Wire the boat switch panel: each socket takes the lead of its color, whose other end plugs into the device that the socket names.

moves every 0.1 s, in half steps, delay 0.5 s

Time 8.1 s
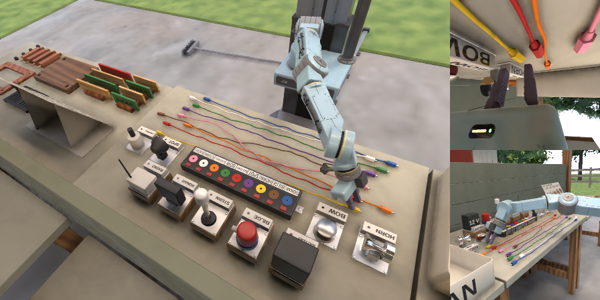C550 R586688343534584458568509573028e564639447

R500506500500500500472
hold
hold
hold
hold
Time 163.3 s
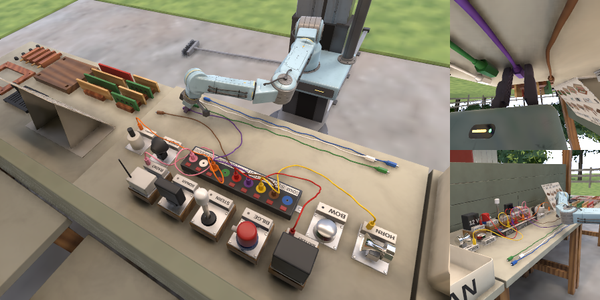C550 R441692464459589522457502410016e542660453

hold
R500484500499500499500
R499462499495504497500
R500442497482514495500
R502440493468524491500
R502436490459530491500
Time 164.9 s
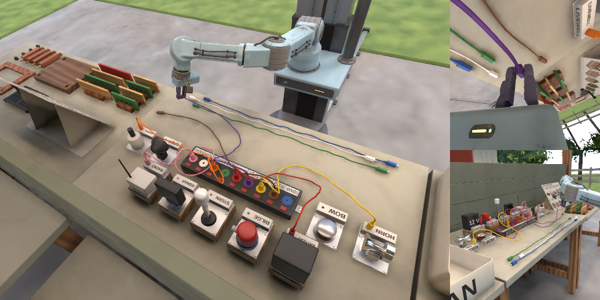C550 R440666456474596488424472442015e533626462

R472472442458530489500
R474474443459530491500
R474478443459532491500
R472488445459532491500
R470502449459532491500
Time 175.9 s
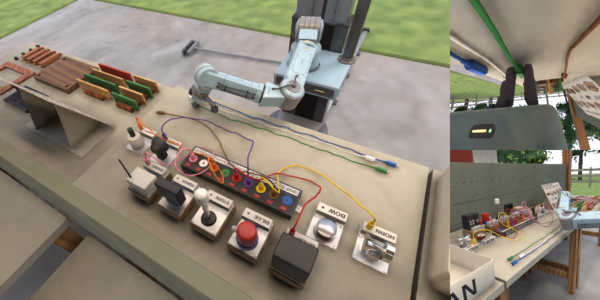C550 R452688469461589524450502413015e549664451

R546464395459526481500
R546466395459526481500
R546468395460524482500e528452507
R546470392458526483500e528462504
R542474393458526483500e527470503
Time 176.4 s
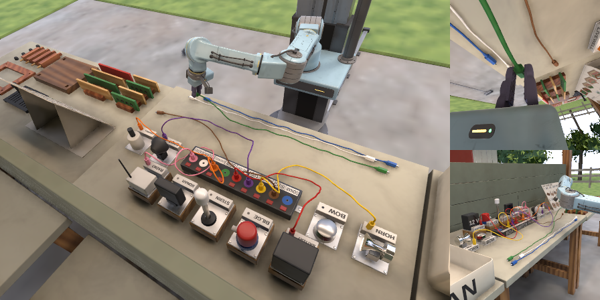C550 R458665454479598496429482432015e549628453

R539476390457526482500e527478500
R536484390459526481500
R534486387458526483500
R529490388458526483500
R525494387458528483500
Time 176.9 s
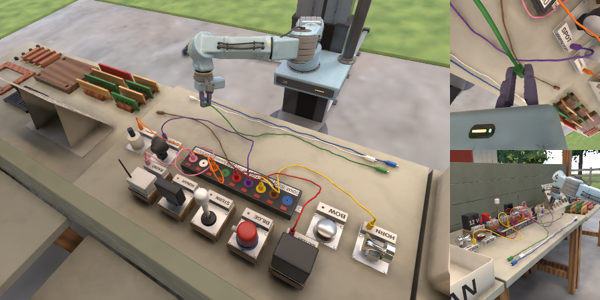C550 R470657429489594467413475457015e555617455

R516502389458528483500
R510516394458526483500e510546481
R502548418458526483500
R496578447464524487500
R494582476478514493500
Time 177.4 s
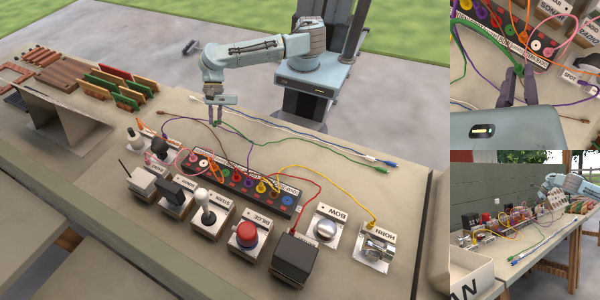C550 R480652398492576436403480489015e562614454

R496572493
R497554500
R499538501
R499520501
R499506501500502500500
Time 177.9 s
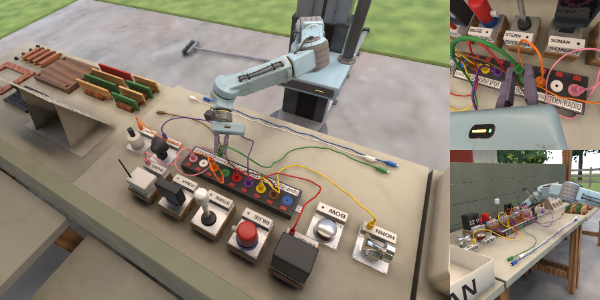C550 R483663374483549415402498518015e565628448

hold
hold
R510510502
R518518502
R514518501
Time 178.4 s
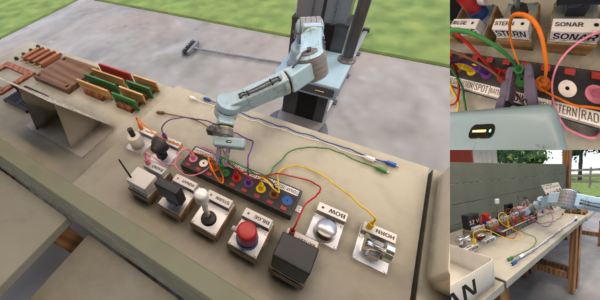C550 R482674373483548414402498519015e565633447

R504514502
R500512500
R500514500
R500516500
R499518501
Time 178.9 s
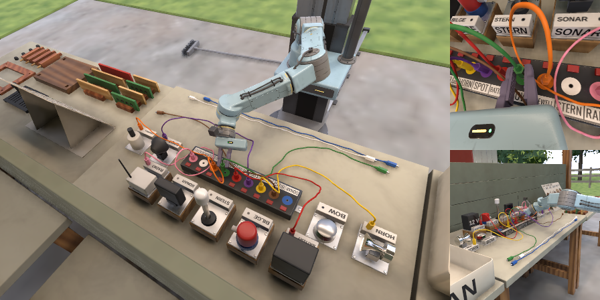C550 R484676374482548414402499519015e567633447

R500518500
hold
hold
R500518500e500516497
R500522500
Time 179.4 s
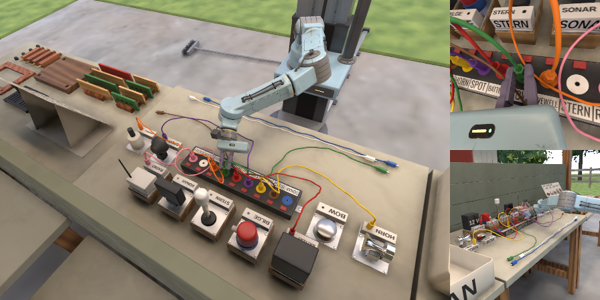C550 R485679374482547414402499520015e567635447

R500526500
R500524500
hold
hold
R500518500
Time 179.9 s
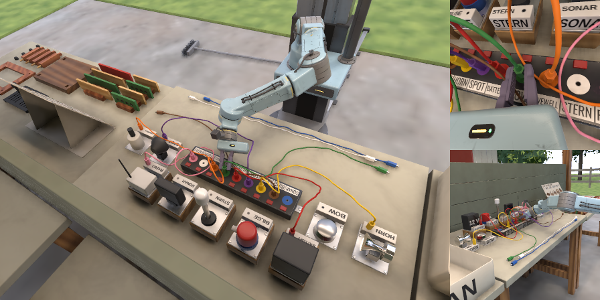C550 R485679374482546413402499520015e567636446

R500512500
R500504500
R501498501
R501496501
hold
hold
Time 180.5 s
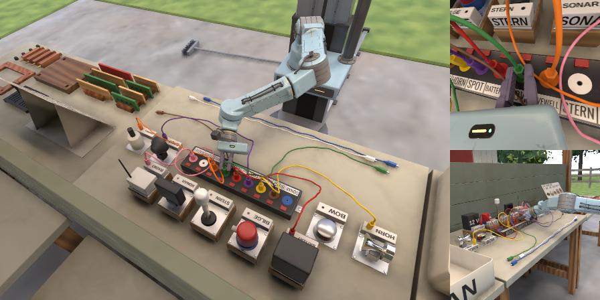C550 R485680374482546413402499520015e567637446

R501496501500500500510
R501496501500500500508
hold
hold
R500500500
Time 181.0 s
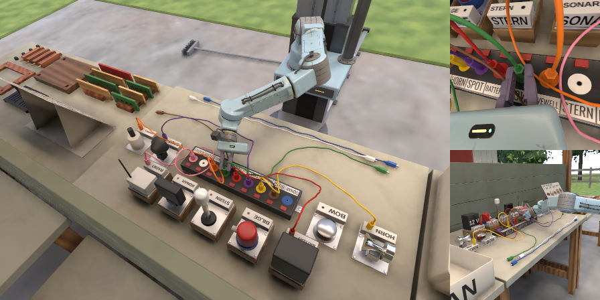C550 R485680374482548414402499520015e567637446

R498500504
R499498514
R504494531
R499480538507498499500
R485462535520498496500
